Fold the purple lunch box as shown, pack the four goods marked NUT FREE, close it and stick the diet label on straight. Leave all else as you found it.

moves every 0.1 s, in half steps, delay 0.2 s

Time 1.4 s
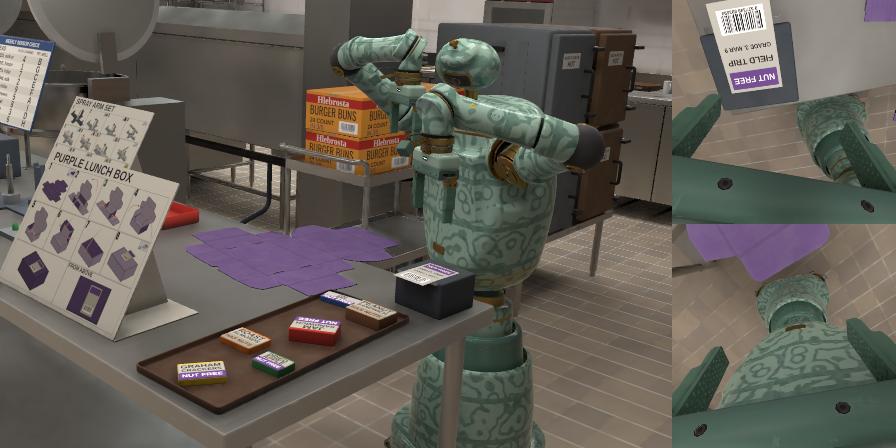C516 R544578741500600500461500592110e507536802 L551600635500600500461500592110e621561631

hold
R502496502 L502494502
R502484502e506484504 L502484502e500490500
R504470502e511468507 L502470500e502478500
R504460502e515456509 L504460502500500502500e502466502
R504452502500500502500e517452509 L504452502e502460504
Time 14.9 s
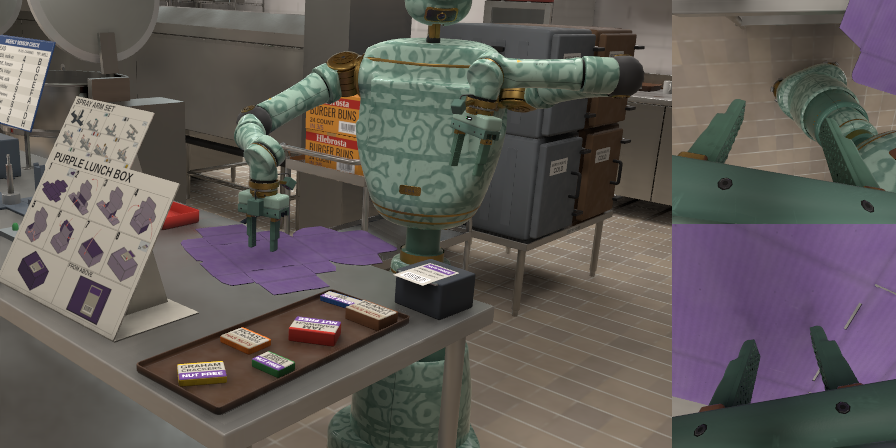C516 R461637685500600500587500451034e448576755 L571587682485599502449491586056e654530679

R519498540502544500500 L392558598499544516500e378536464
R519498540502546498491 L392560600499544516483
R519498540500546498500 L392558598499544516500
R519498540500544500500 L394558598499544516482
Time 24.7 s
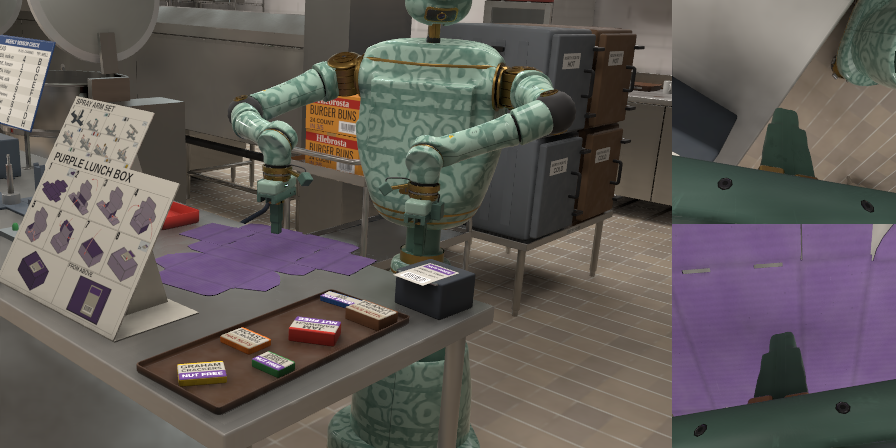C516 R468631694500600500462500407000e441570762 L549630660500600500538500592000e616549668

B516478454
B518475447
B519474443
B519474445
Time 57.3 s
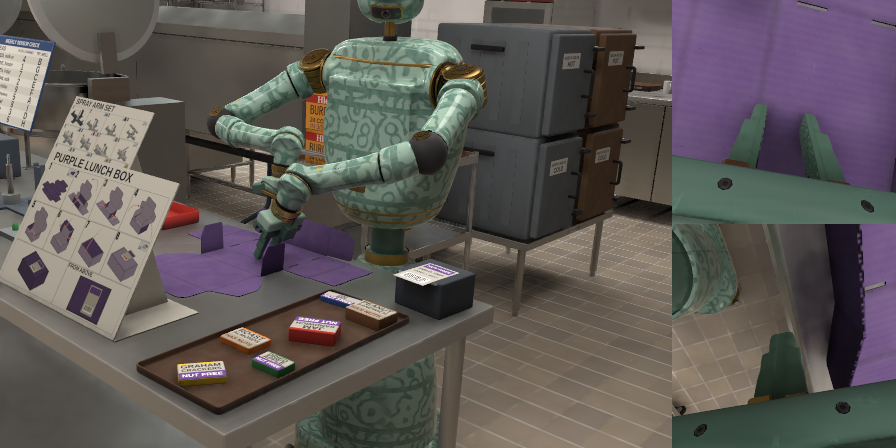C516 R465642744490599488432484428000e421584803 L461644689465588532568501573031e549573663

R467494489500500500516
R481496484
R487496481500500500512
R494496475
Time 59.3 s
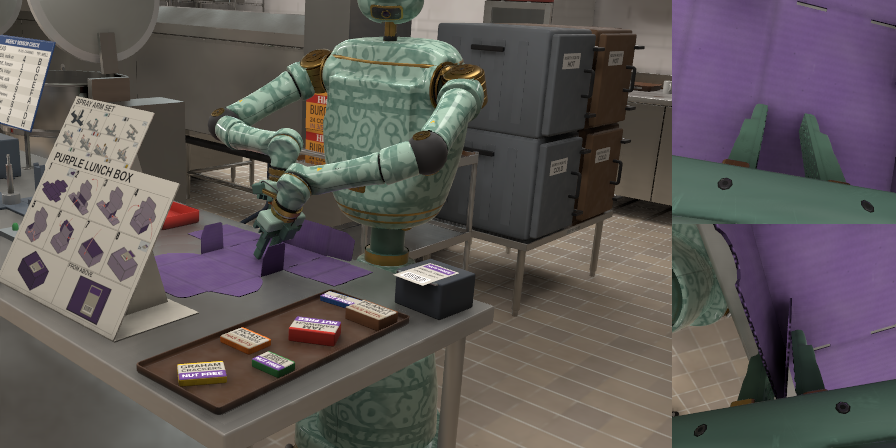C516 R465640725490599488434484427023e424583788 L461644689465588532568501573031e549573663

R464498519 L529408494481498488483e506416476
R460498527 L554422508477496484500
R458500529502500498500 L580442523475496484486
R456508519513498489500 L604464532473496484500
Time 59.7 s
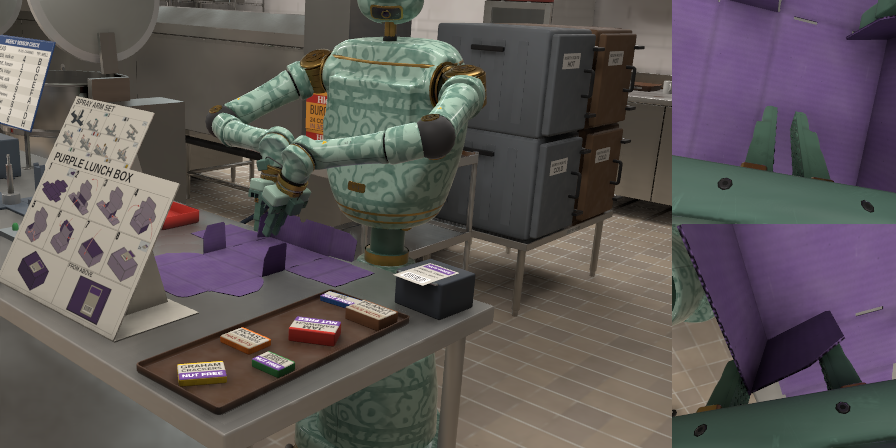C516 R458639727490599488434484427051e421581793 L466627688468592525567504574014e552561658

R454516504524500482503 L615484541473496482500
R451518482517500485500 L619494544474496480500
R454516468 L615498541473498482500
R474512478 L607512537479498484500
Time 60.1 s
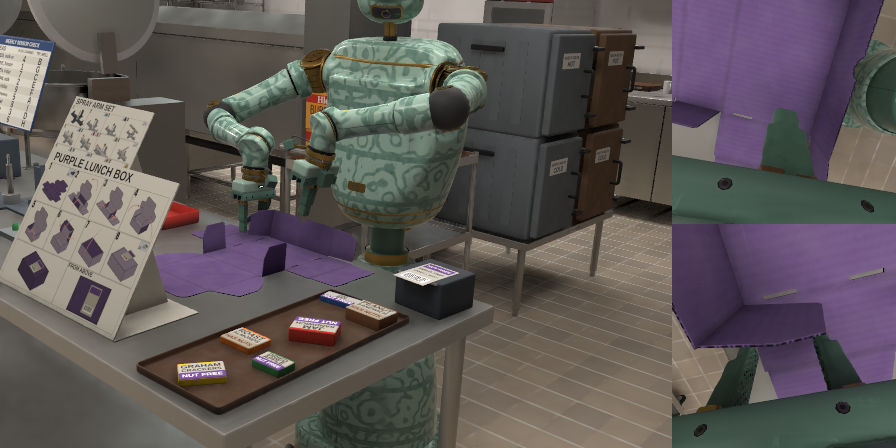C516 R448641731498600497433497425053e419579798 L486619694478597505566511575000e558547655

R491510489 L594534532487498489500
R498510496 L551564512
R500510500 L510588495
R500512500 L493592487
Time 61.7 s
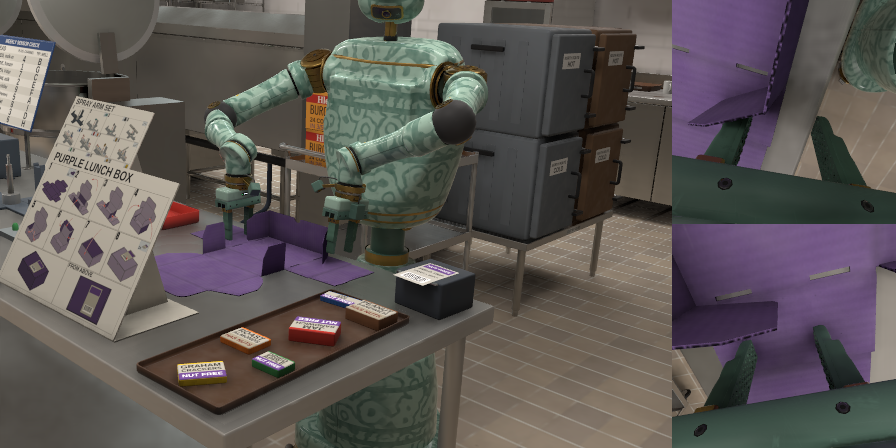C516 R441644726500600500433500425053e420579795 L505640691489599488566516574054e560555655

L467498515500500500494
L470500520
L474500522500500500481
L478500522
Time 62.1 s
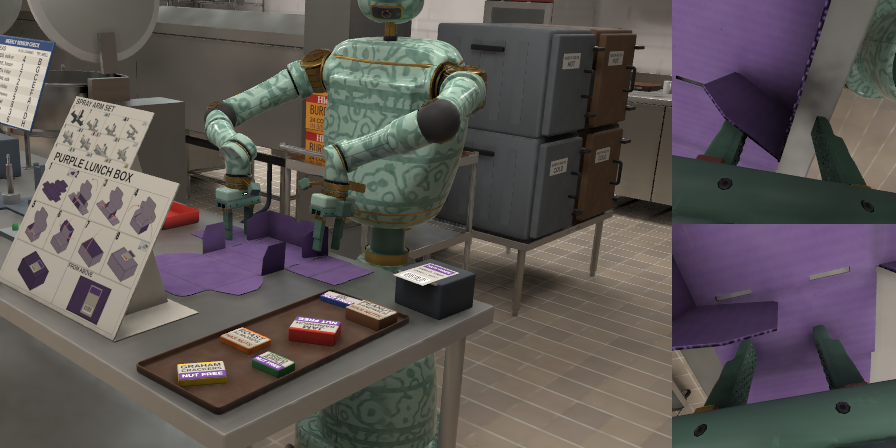C516 R441644726500600500433500425053e420579795 L497640693489599488565516574051e552555657

L484500521500500500484
L489500517
L491500511500500500497
hold
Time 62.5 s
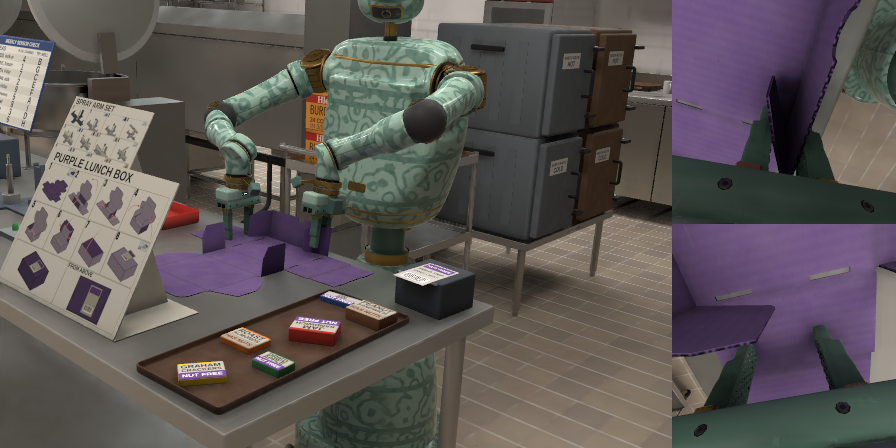C516 R441644726500600500433500425053e420579795 L492640698489599488565516574016e546555660

L498500500500500500525
L505500488
L510498477500500500521
L514498471
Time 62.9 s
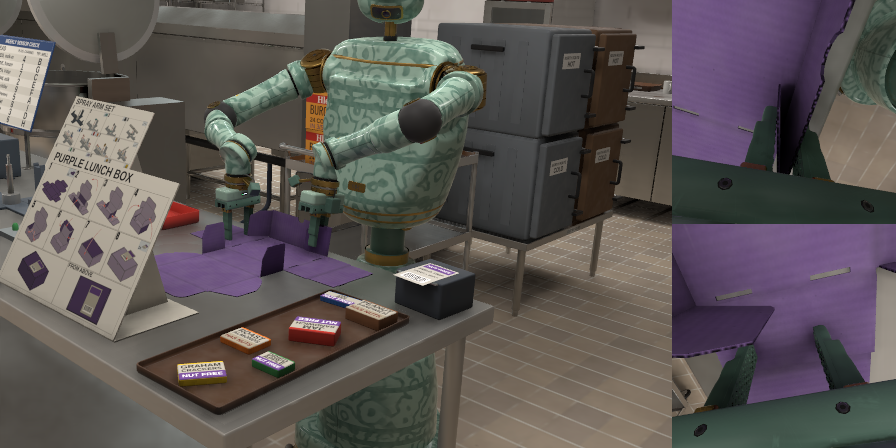C516 R441644726500600500433500425053e420579795 L491640700489599488565516574030e544556661

L521498466
L529500462
R502510502 L535500461
R500502502 L540500447
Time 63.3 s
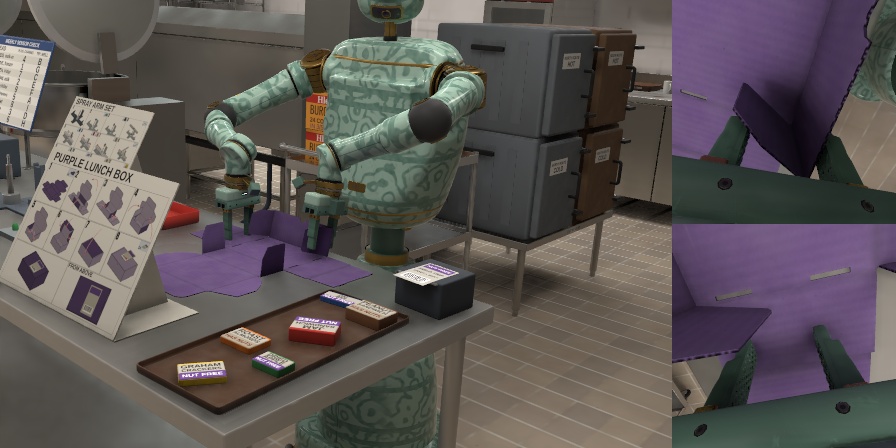C516 R441644726500600500433500425053e420579795 L495640694489599488565516574051e550555658

R496490506 L542500433500500500493
R483480513 L540500427504500496500
R468476524500500500470 L538500427509500493460
R440482545 L541500419509500491463
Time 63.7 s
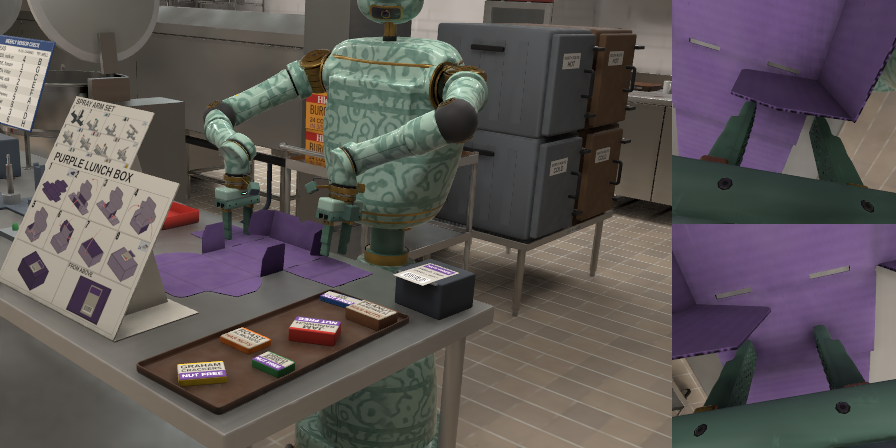C516 R441643727500600500434500425054e419579796 L503640682489599488566516574051e564554654

R417492562500500500460 L543500415511500491485
R404498571 L541500417511500491500
R410498567 L536500427509500493500
R449498540 L519498459504500494500
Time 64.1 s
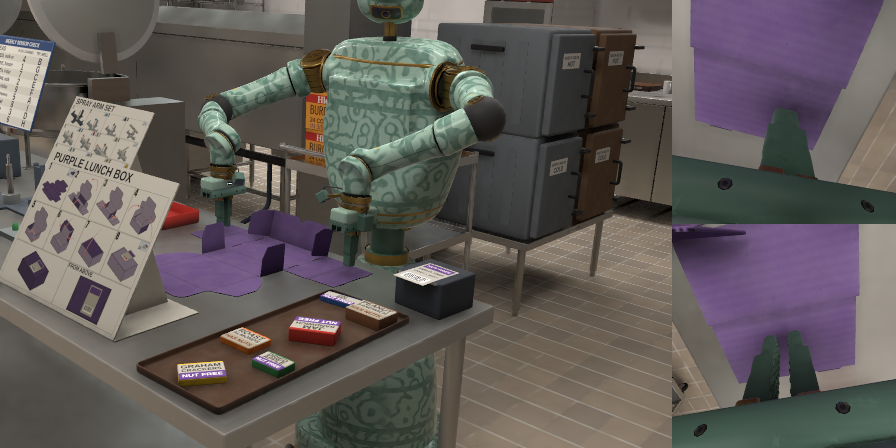C516 R428640736500600500434500425000e416575807 L512640664495600496566506575000e577552652

R483500515 L507500487
hold
hold
hold
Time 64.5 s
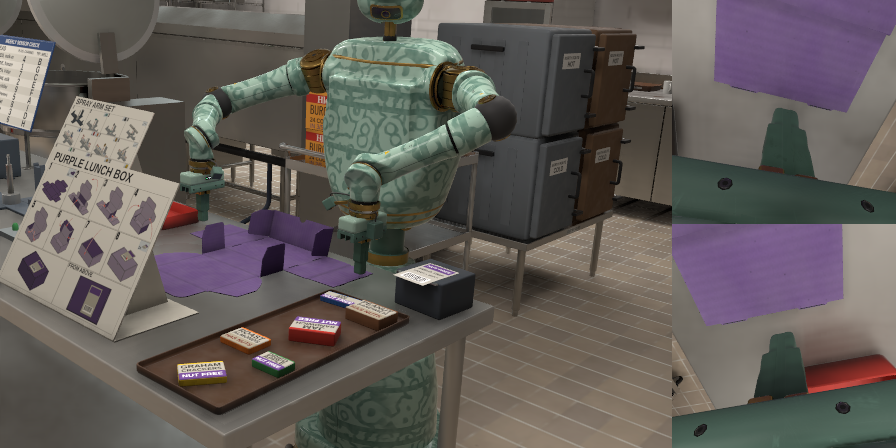C516 R416640745501600500434500425000e415572817 L517640654500600500566500575000e581551653

hold
R502498500
L500498502
hold
hold
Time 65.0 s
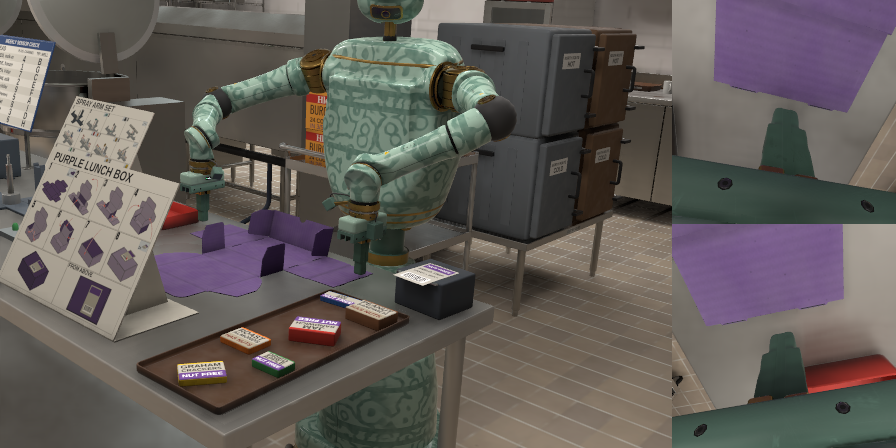C516 R416640745500600500434500425000e415572817 L517640654500600500566500575000e581551653

hold
R508512501515502517500 L501512492483502483500e456490498
R514524499530504530500 L499522486470504470500
R508520497520504524500 L495518490480504478500
R502512498 L498512498493502491500
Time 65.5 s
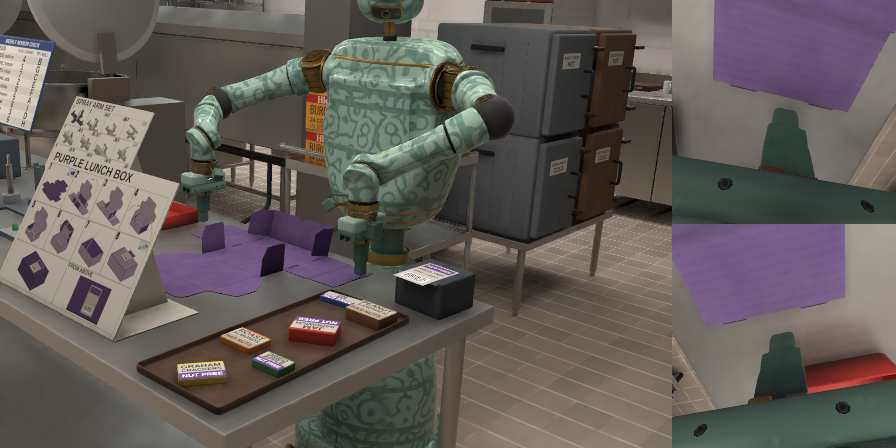C516 R417641746495600505433500426000e415572814 L517641654505600495567500574000e577551652

R506508500502500502500 L502510504
R506508500 L500510506
R506508495 L494508505
R511510491 L489510509
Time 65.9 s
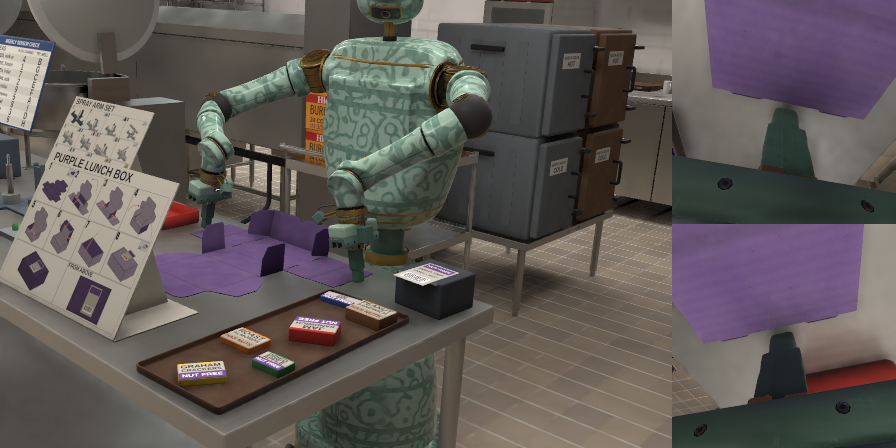C516 R418644745485598514432500427000e416574807 L517644652515598485568501573000e569551653

R515512485 L485510515
R517512483 L480510518
R515512485
hold
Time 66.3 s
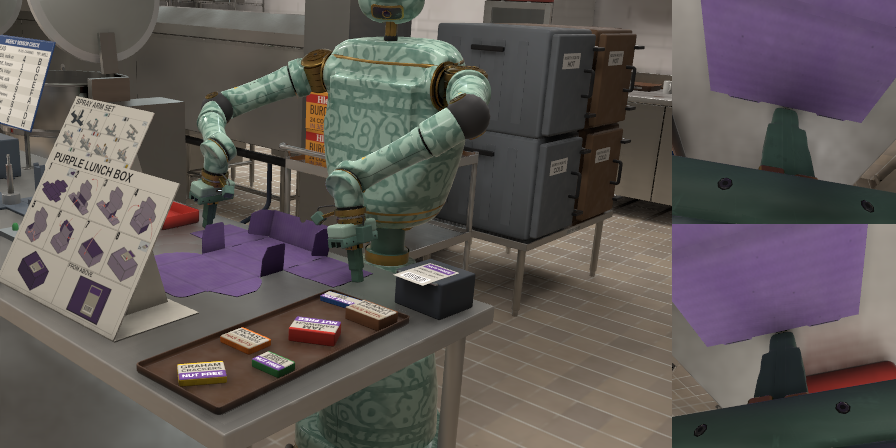C516 R419644744483597515432500427000e416575806 L516644653516597484568501573000e567551653

L487512509
hold
L487510509
R513510489 L487508509
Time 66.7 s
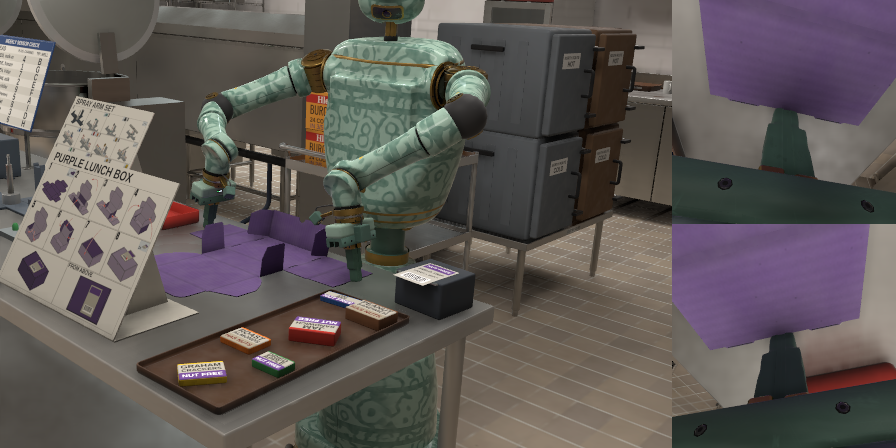C516 R419644744483597516432500427000e416575805 L515644654516597484568501573000e566552653

L487504509
L489502507
L489500507
L487494509
R511508489 L489490509506500504500
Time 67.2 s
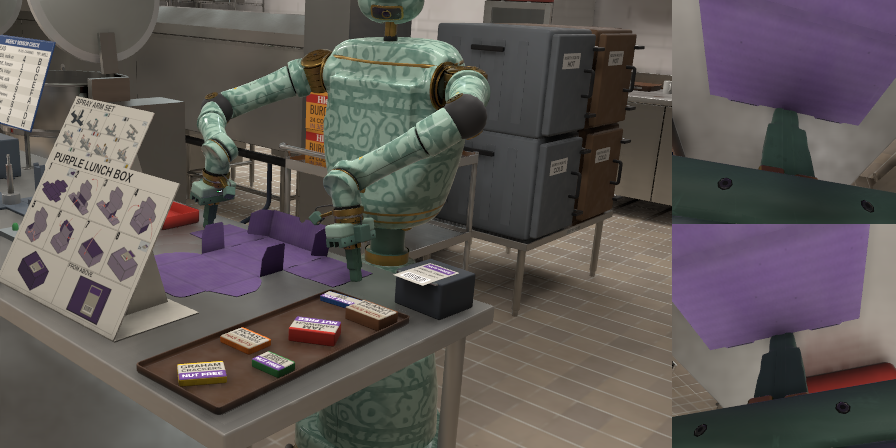C516 R419644744483597516432500427000e416575805 L515644654517597484568500573000e566551653

L489484509509500511500
L489482509513500515500
L489488509
hold
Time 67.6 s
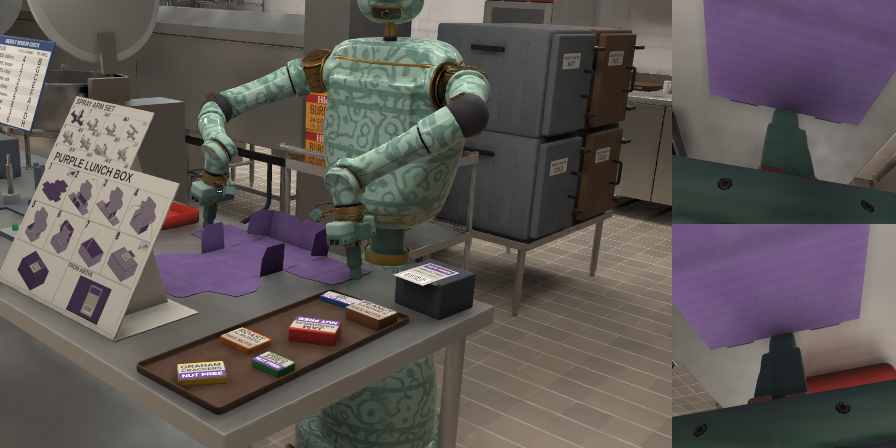C516 R419644744483597516432500427000e416575805 L515642654514598486568501573000e568551653

hold
hold
R511508493 L489490509515500515500
L485478511524502526500
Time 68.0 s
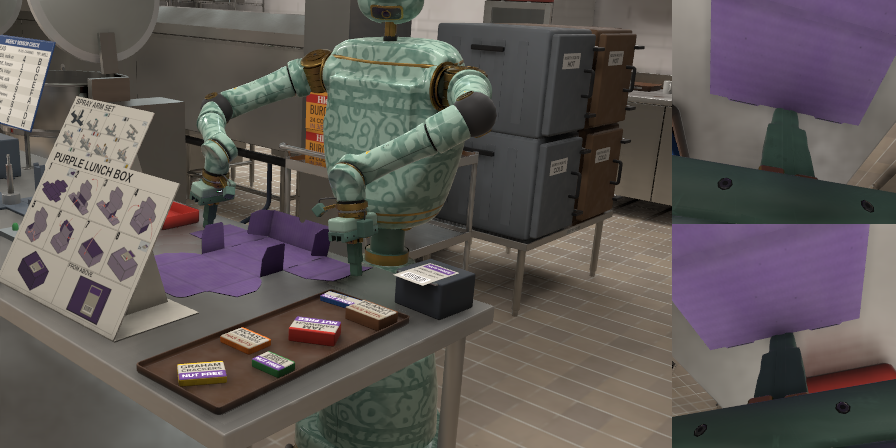C516 R419644744483597516432500427000e416575805 L515641654511599488568501573000e570550653

R506508495 L483470515518502520500
R504508498 L480468518
L476468522
L474472524
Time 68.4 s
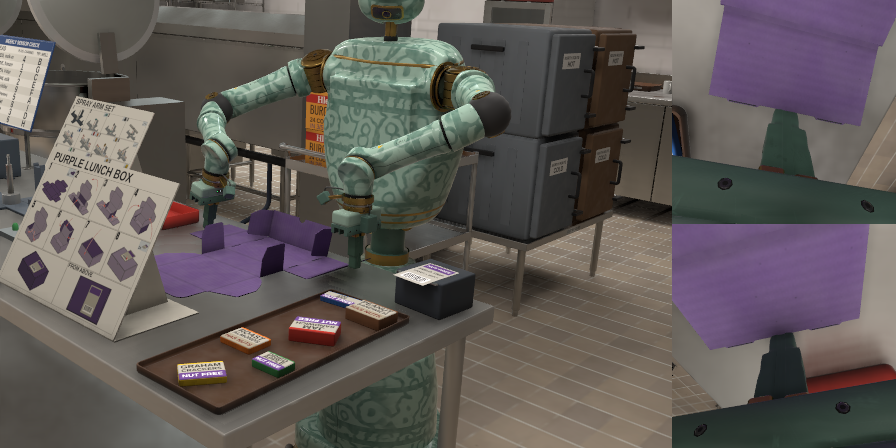C516 R419644744483597515432500427000e416575805 L513636655500600499568500573000e578550652

L474478526
L472488526
L470502528
L470512528
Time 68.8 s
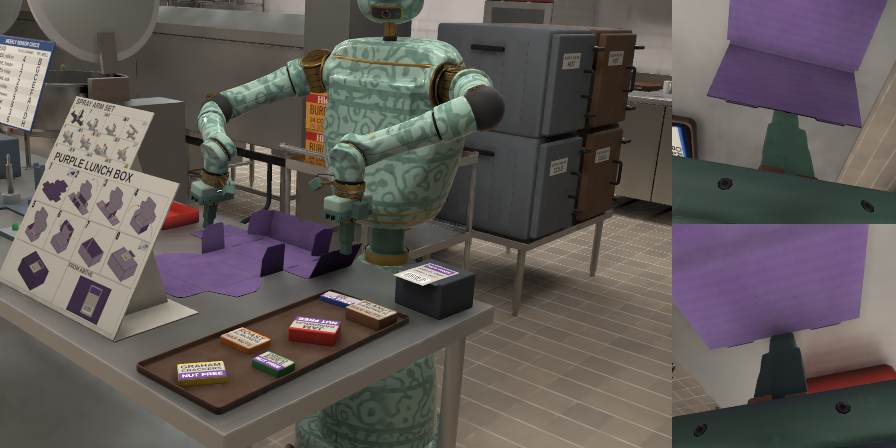C516 R419644744484598514432500427000e416575806 L508630661500600500568500573000e575547652

L465512531
L459510535e449500508
L459516537
L461524535
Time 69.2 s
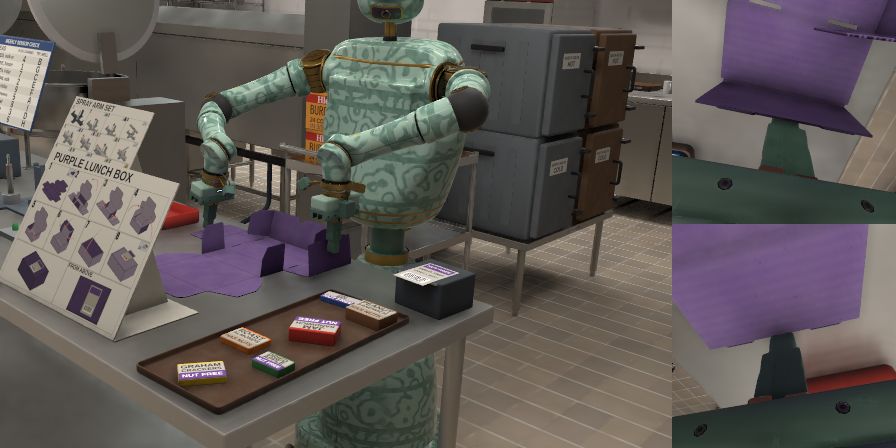C516 R419644744484598514432500427000e416575806 L501632667500600500568500573000e566548653

L470534528
L478536520
L487532513
L494528505
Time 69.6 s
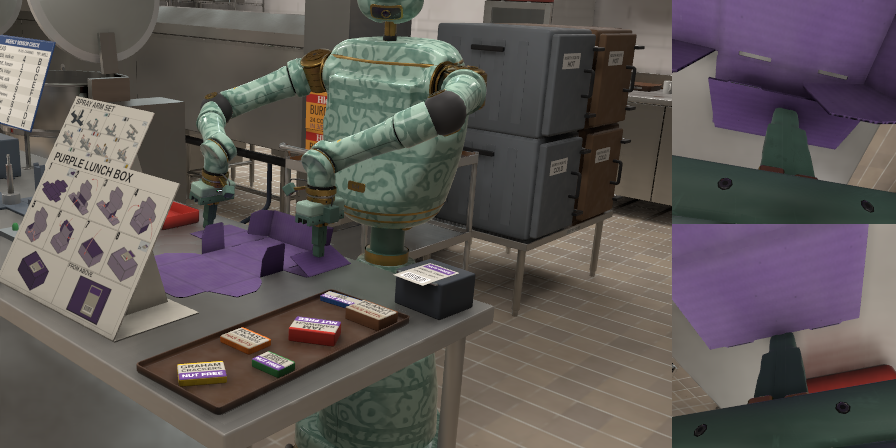C516 R419644744484598514432500427000e416574806 L493638674500600500568500573000e556550656

L498522502
L500518500
L500514500
L500514500
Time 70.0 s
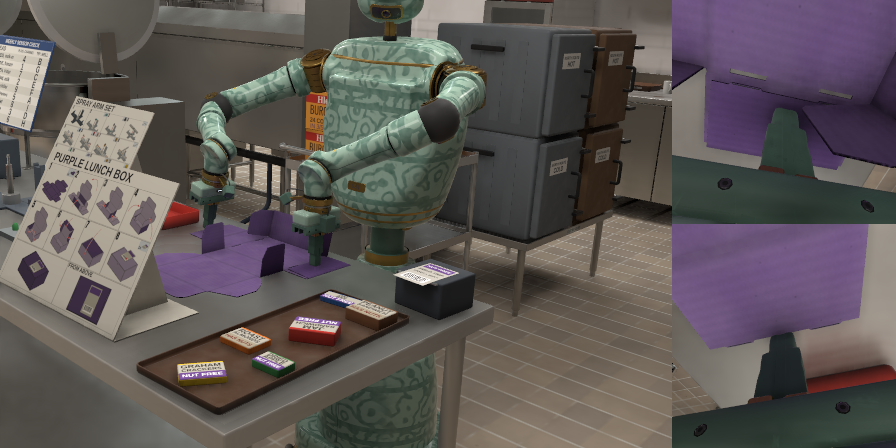C516 R419644744484598514432500427000e416574806 L492644676500600500568500573000e553555657

R506508496 L498514504
R511506493 L496514506
R511504493 L494514505
R511500493
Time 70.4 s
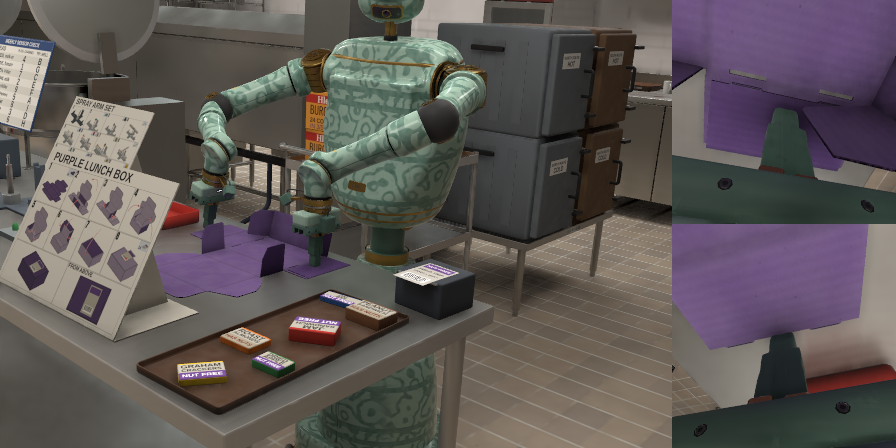C516 R419644744484598514432499427000e416575805 L492644676500600499568501573000e552555657

R511496493
R511490491496500494500
R511486491493500489500
R511484491489500487500
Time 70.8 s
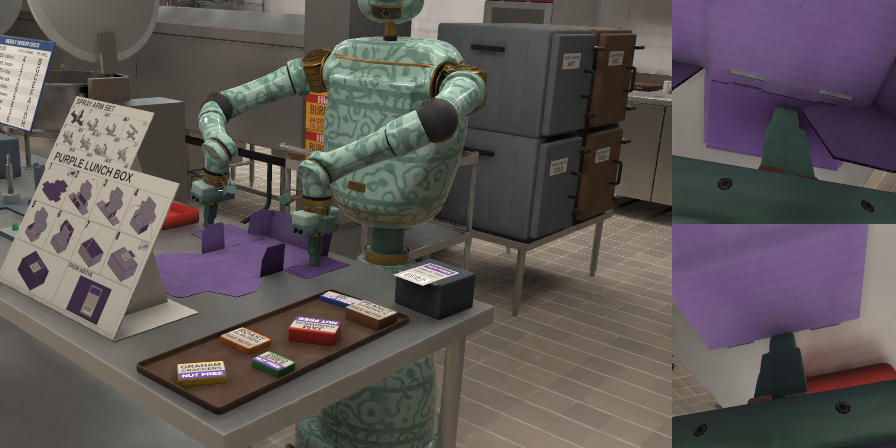C516 R419644744483597515432500427000e416574805 L492644676501600499568500573000e552555657

R509490493491500489500
hold
R509500493
hold
